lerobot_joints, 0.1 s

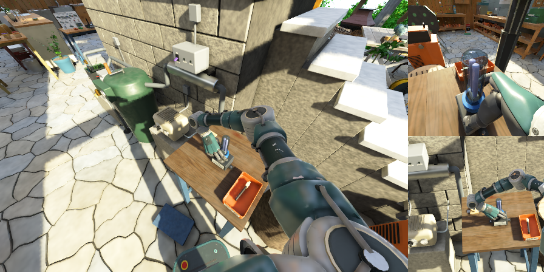R joints 76 25 -110 56 101 -110 -123, 487 -256 84, -14 -55 -83, -97 23 1, 74, tips 15 2 124, 23 91 126, 7 91 126, -10 40 66, -21 39 60. Torso joints 769. Base. Camera 129 -29 687, 62 -21 -75, -32 -95 0
{"j1.pos": 76.4, "j2.pos": 25.2, "j3.pos": -110.1, "j4.pos": 56.3, "j5.pos": 101.0, "j6.pos": -110.3, "j7.pos": -123.4, "grip.pos": 77, "thumb_x.pos": 15.0, "thumb_y.pos": 2.2, "thumb_z.pos": 124.5, "index_x.pos": 23.1, "index_y.pos": 91.4, "index_z.pos": 125.9, "middle_x.pos": 6.5, "middle_y.pos": 90.9, "middle_z.pos": 125.7, "ring_x.pos": -10.0, "ring_y.pos": 40.1, "ring_z.pos": 66.1, "little_x.pos": -21.0, "little_y.pos": 38.7, "little_z.pos": 59.7, "t1.pos": 768.6, "forward.pos": 0.0, "left.pos": 0.0, "turn_left.pos": 0.0}

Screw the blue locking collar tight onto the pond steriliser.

{"j1.pos": 79.3, "j2.pos": 26.5, "j3.pos": -115.3, "j4.pos": 69.9, "j5.pos": 92.3, "j6.pos": -107.6, "j7.pos": -129.9, "grip.pos": 77, "thumb_x.pos": 14.3, "thumb_y.pos": 1.8, "thumb_z.pos": 124.4, "index_x.pos": 23.1, "index_y.pos": 91.3, "index_z.pos": 125.9, "middle_x.pos": 6.5, "middle_y.pos": 90.7, "middle_z.pos": 125.7, "ring_x.pos": -10.0, "ring_y.pos": 40.0, "ring_z.pos": 65.9, "little_x.pos": -20.7, "little_y.pos": 38.6, "little_z.pos": 59.7, "t1.pos": 768.8, "forward.pos": -0.1, "left.pos": 0.1, "turn_left.pos": 0.0}
